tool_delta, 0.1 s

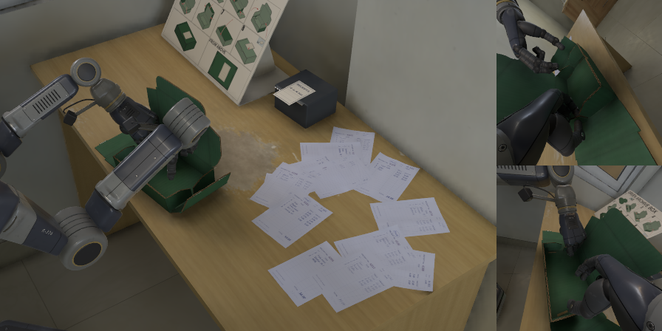R -166 971 1080, -14 99 -2, -8 1 100, 47, tips 15 16 124, 23 78 126, 6 77 125, -10 40 66, -21 39 60. L -236 1049 1219, 26 95 19, -75 7 65, 0, tips 16 -39 105, 19 -53 108, 7 -46 60, -10 -43 56, -22 -42 51. Base. Camera 1060, 0 67 74, 100 0 0

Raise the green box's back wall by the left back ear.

R502493477497511539499t500500500i500500500m500500500r500500500l500500500 L502503511499502500500t504483490i503517487m500501503r500501500l501501501 B500500500
